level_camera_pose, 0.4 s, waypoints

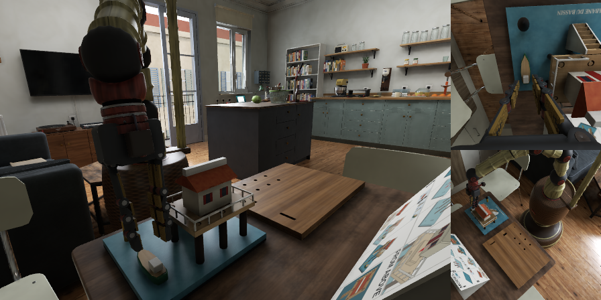R -132 217 327, 12 98 -13, 73 0 68, 31. Camera 1062, -1 25 97, 100 3 0
R467554332512598487573500568031

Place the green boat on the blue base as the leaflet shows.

R460538340512599488573500568031
